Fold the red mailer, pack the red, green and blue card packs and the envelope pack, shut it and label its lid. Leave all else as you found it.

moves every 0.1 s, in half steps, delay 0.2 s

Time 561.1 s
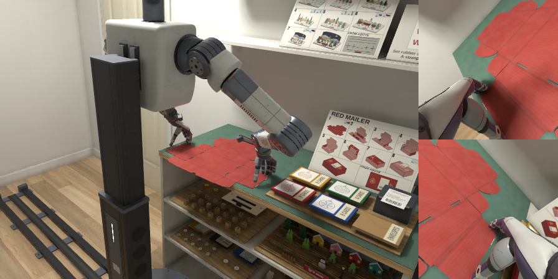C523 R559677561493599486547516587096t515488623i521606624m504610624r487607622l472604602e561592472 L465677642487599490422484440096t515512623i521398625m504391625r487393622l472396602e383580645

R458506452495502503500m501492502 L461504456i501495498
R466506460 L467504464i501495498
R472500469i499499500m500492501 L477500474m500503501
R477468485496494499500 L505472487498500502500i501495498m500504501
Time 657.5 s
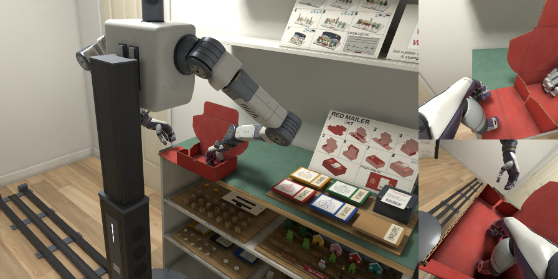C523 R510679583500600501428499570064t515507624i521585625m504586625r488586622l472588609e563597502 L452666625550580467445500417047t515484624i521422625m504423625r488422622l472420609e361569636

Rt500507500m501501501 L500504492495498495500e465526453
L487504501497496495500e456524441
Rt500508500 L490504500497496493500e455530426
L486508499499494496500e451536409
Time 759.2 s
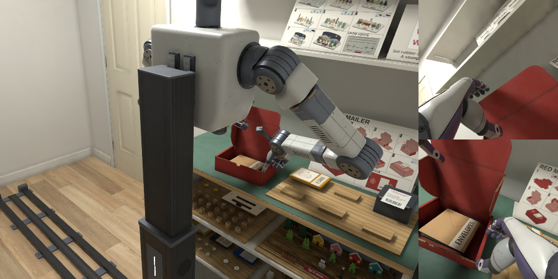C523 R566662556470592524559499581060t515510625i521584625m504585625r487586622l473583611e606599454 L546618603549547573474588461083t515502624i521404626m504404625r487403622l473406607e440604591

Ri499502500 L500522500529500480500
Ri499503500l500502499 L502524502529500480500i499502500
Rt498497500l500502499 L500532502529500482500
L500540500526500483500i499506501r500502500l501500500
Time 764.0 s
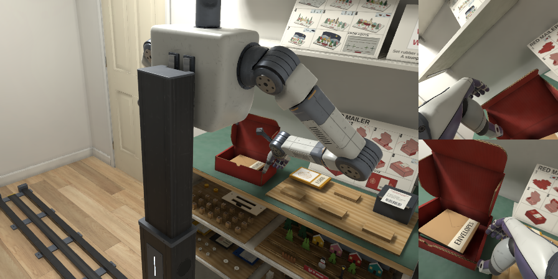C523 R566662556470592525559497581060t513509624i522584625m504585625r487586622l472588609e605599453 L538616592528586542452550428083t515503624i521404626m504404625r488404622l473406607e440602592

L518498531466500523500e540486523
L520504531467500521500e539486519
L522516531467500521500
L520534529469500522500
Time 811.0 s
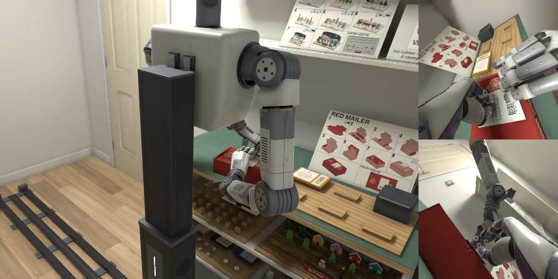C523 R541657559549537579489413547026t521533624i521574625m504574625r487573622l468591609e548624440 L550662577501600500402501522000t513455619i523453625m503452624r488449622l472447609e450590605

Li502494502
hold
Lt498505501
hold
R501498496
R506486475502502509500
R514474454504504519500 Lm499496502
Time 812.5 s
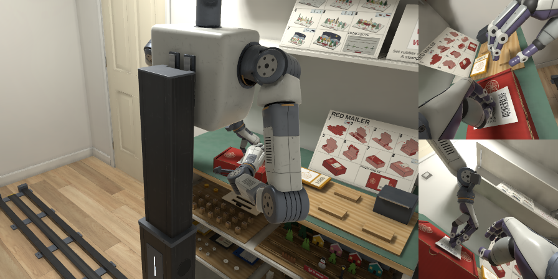C523 R553647546540552575523415547026t521533624i521574625m504574625r487573622l468591609e550617422 L547662573501600500402501522000t511458619i523452625m503451624r488449622l472447609e448592604

R590458483474510515500e501486478 L505508468t499497499i499500500m501502500
R584460484477508513500e536488487 L529508480t498507504i500498501m501500501
R556474490484506509500e540492497 L541506507t497515507i500492503m500497502
L539506535t496515507i500493502
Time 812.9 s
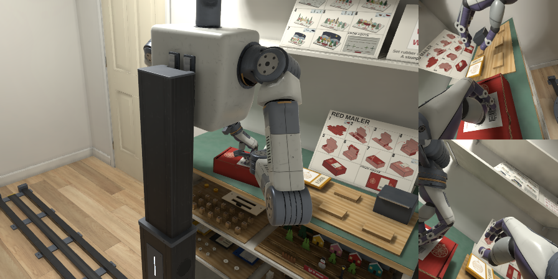C523 R572638541538569562536427558026t521533624i521574625m504574625r487573622l468591609e550613415 L545662565501600500402501522000t513444613i523459622m502452623r488450622l472447609e447595601

L532506556
L519506562i501495501
L494506556i502495502
L467508548
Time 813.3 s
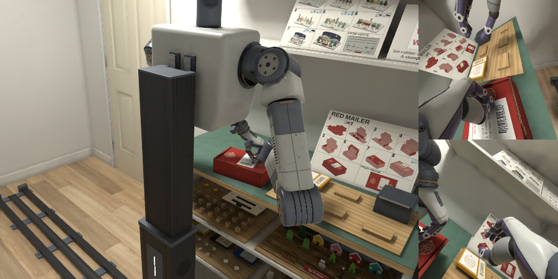C523 R579635539536574556540433562026t521533624i521574625m504574625r487573622l468591609e555612414 L553662569500600500402500522000t513447615i522454623m503453623r488449622l472447609e453594602

L451510528e458476513
L446510511t496514505i502496502
L450510485
L458510460i502496502
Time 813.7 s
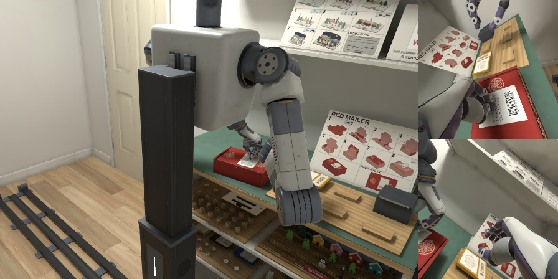C523 R579635540536574556540433562026t521533624i521574625m504574625r487573622l468591609e555612414 L550662578501600500402501522000t513447616i523453624m503451624r488449622l472447609e449590605

L463510445
L467510446
L476510462
L487508483i502496501m500498501
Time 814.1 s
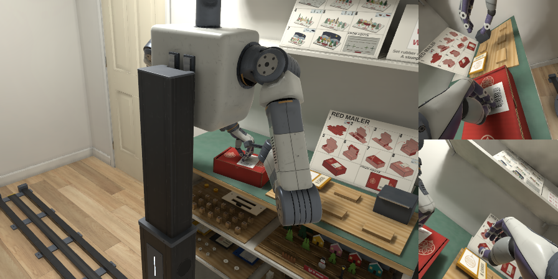C523 R578635540536574556540433562026t521533624i521574625m504574625r487573622l468591609e555612414 L541662572501600500402501522000t513448616i524453625m503452624r488449622l472447609e442590604

hold
hold
Li502495501
Rt494481500i500506500m500506500r500508500l504493501 L494490499t496513504i502494502m500496502r500498500l500498500
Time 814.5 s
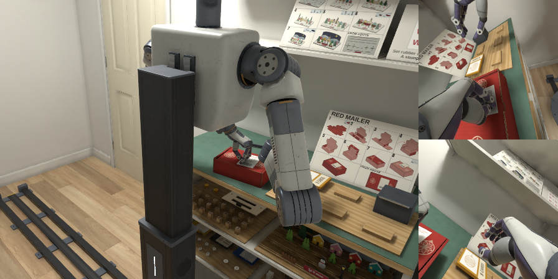C523 R579635540536574556540433562026t521533624i521574625m504574625r487573622l468591609e555612414 L538662567501600500402501522000t514448616i524453624m503452624r488449622l472447609e440592602

Rt494469500i500518500m500518500r500519500l504502499 L489452504498496502500t495523505i503483504m499487502r499487501l498489501
Rt495472500m500518500r500519500l503504498 L480426514496488499500t495534505i503474504m499474502r499477501l499479501
Rm500512500 L465434529492476498500t498532503i499472501m500476501r500475500l500476500
L452454541488468499500t501520501i497485499m502485499r501485499
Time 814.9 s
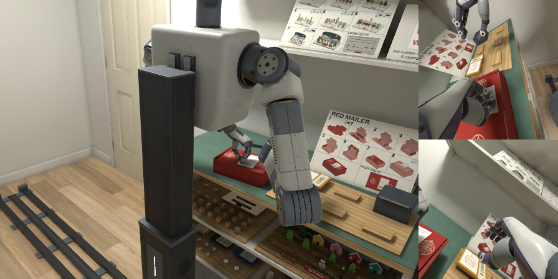C523 R579635540536574556540433562048t517518625i521581626m504580625r487581622l472586610e555612414 L537658567500600500402500521000t512458619i527445627m503448626r487446622l472444610e439590603

Rt500498500i500501500 L447468546488466499500t502509501i497491498m502490499r501491499l501489499
R500500500 L447472546488466497500t503502501i497497498m501494499l501495499
L447474544488464497500i498498499r500497500
L447474546488464499500t502499501i498500499
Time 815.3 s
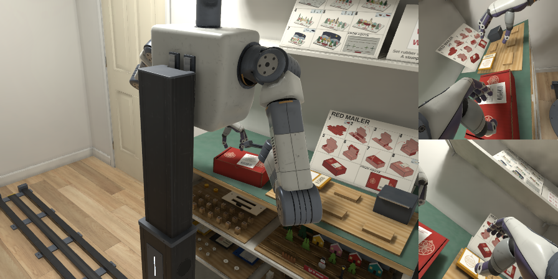C523 R578635540536574556540433562075t515502624i521592626m504592625r487593622l473590609e555612414 L529647574502600493400502501051t511488622i525420627m504424626r488422622l472420610e426582603

L447474546488466499500
L447474546488466497500t501499501
L447474546488464497500i499500500
L445474543488464499500
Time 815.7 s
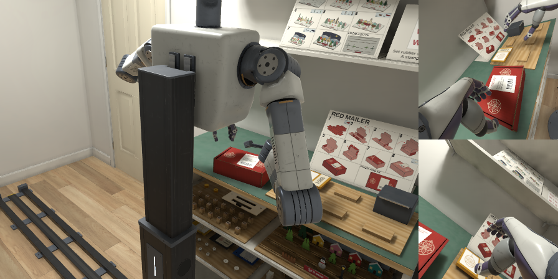C523 R579635540536574556540433562076t515501625i521592626m504592625r487593622l473590609e555612414 L519643582506599487402503479054t513488623i523419626m504419625r488419622l472417609e413572601

L445474543488466499500t501499500i499501500
L457478536490472498500
L478488518
L493498505498496500500
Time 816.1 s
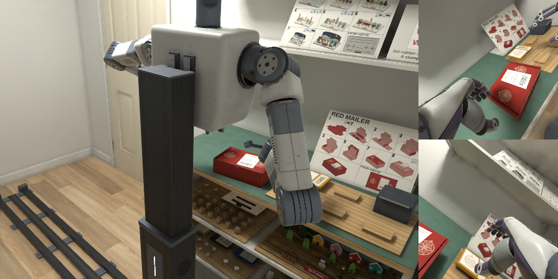C523 R579635540536574556540433562076t515501625i521592626m504592625r487593622l473590609e555612414 L507636592512597479412501452053t514487624i522419626m504419625r488419622l472417609e403558598

hold
hold
hold
L500500500
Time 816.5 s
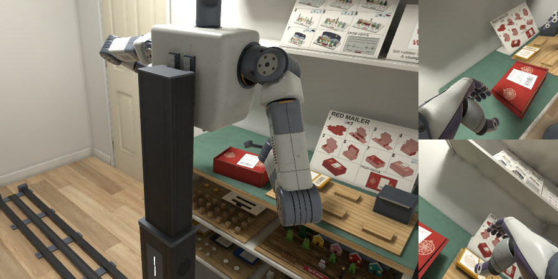C523 R579635540536574556540433562076t515501625i521592626m504592625r487593622l473590609e555612414 L504635594514596478415500447052t514487624i521420626m504419625r488419622l472417609e401554597

hold
R498500498
hold
hold
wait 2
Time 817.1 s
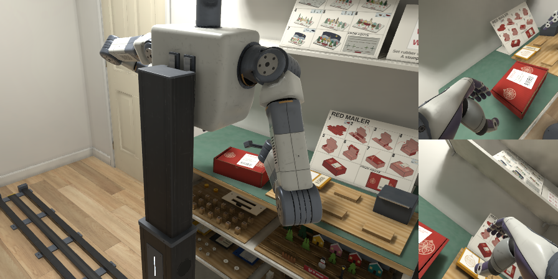C523 R578635540536574556540433562076t515501625i521592626m504592625r487593622l473590609e555612414 L504635594514597478415500447052t514487624i521420626m504419625r488419622l472417609e401554597

hold
hold
hold
hold
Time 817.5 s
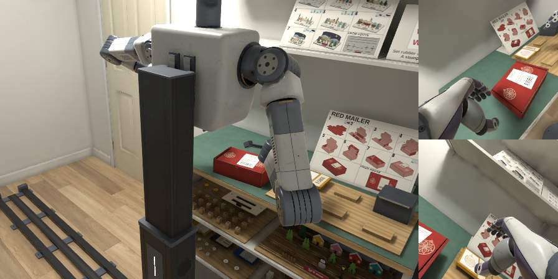C523 R578635539536574556540433562076t515501625i521592626m504592625r487593622l473590609e555612414 L504635594514597478415500447052t514487624i521420626m504419625r488419622l472417609e401554597

hold
hold
hold
hold
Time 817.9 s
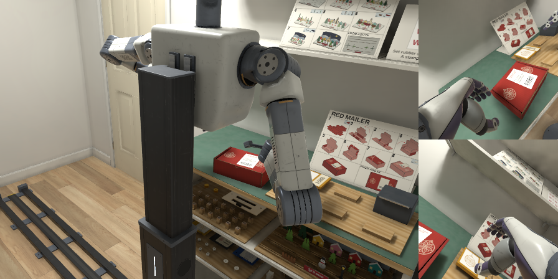C523 R578635539536574556540433562076t515501625i521592626m504592625r487593622l473590609e555612414 L504635594514597478415500447052t514487624i521420626m504419625r488419622l472417609e401554597

done
